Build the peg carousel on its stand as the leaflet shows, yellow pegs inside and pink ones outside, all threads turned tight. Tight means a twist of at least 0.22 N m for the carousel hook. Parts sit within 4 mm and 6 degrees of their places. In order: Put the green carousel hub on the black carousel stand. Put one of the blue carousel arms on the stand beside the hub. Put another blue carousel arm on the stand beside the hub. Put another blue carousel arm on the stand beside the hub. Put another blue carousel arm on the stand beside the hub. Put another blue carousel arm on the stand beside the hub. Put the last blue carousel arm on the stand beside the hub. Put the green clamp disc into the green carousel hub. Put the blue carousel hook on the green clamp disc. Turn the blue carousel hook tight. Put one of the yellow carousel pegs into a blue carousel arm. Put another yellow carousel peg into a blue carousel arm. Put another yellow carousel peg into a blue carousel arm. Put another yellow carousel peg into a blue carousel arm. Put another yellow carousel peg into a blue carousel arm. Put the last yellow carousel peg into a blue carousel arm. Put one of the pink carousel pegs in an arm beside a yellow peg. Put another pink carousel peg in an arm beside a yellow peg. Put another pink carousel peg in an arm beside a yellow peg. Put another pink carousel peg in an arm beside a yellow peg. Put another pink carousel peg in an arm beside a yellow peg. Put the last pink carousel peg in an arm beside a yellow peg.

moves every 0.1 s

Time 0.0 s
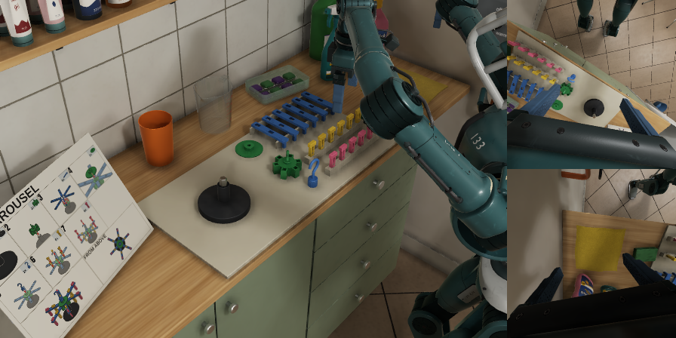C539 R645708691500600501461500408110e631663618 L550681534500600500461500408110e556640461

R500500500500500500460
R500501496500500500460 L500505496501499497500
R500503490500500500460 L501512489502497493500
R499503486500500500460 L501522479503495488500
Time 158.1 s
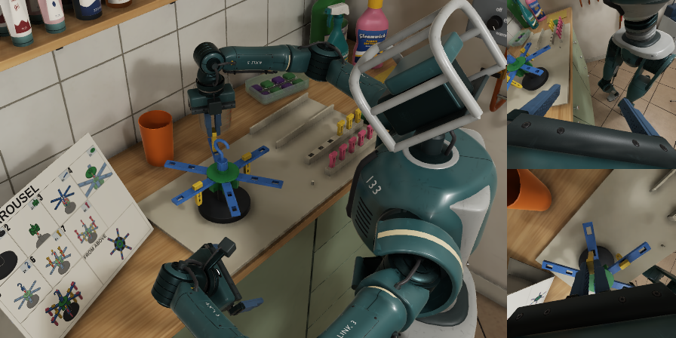C539 R472727562500600500596500528011e542688587 L493729446553560561548538421110e511685355

R504502498
R501506500
R500510500
R500512500
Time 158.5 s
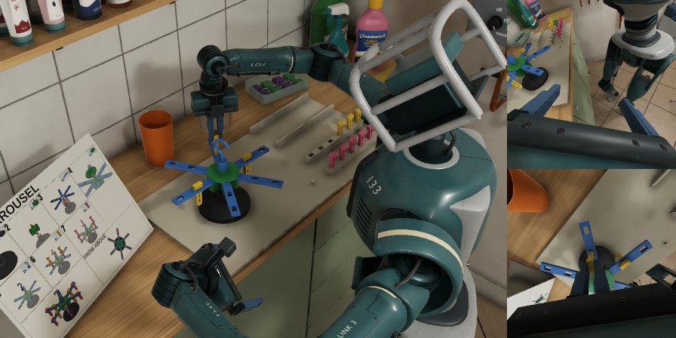C539 R473729561499600500597501525011e544689588 L493729446553560561548538421110e511685355

R500508500
hold
hold
hold
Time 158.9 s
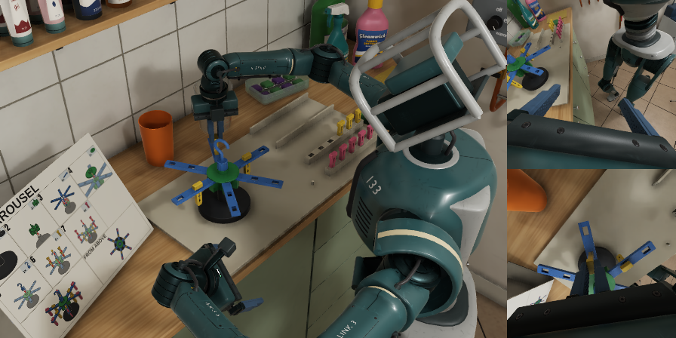C539 R473731561499600500597501525011e544690588 L493729446553560561548538421110e511685355

R499506500
R499513500500498500500
R498517499500497500500
R498516499500497500500
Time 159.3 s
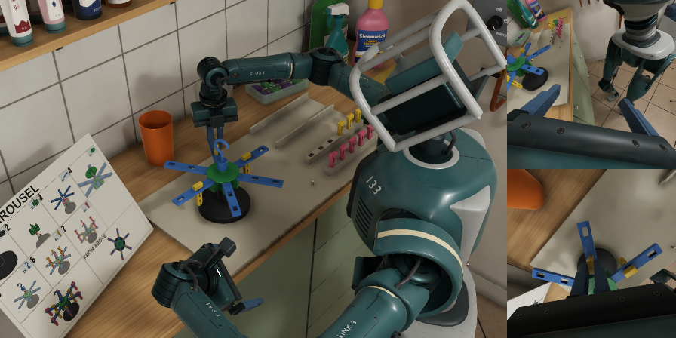C539 R473737561499600500596501528011e544692588 L493729446553560561548538421110e511685355

R498514499500497500500
R498512500
R499509500500499500500
R500506500
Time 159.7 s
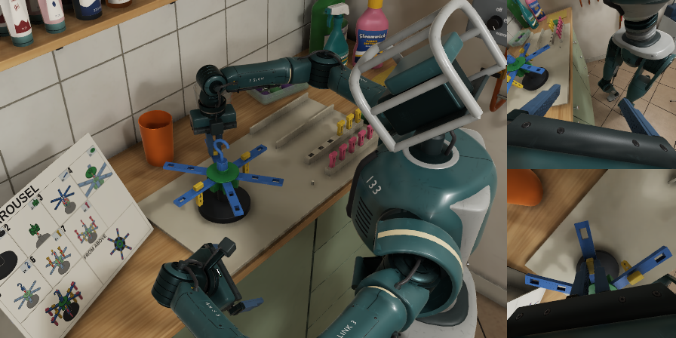C539 R472742561499600500595501531011e543694588 L493729446553560561548538421110e511685355

R500503500
hold
hold
hold
R500500500500500500518
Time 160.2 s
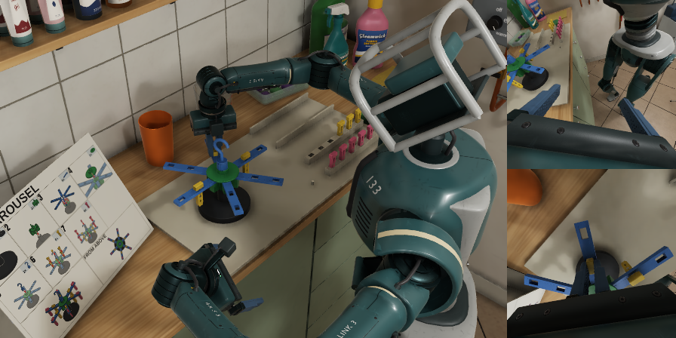C539 R472742561499600500595501531011e543694588 L493729446553560561548538421110e511685355

hold
hold
hold
hold
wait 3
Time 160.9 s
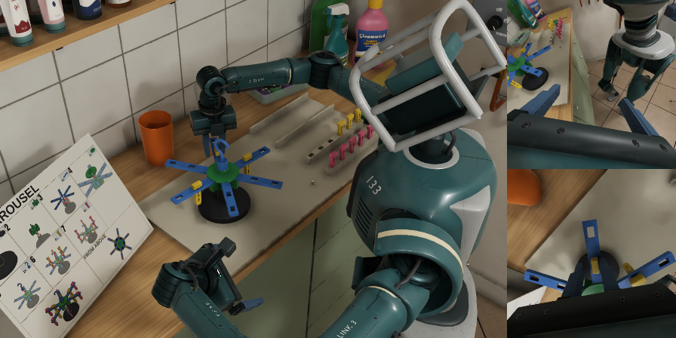C539 R472742561499600500595501531029e543694588 L493729446553560561548538421110e511685355

R501488501500499500500
R505477503500497500500
R520476511500487500500
R536482521500476500500
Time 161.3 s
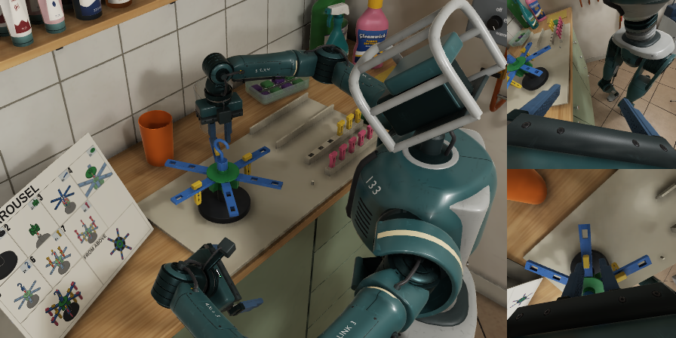C539 R478734565499600500590501544029e547692590 L493729446553559561548538421110e511685355

R546491527500470500500
R550497529500467500500
R551500530500466499500
R551501530500466499500
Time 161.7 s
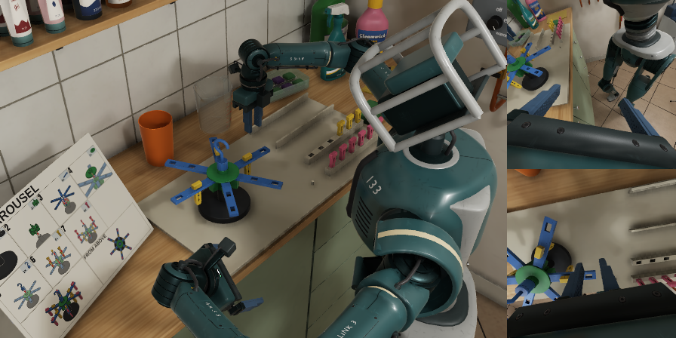C539 R500732578499600500557501582029e569692600 L493729446553560561548538421110e511685355

R552502531499465499500
R552502530500465499500
R551504530500466499500
R550508530500467499500
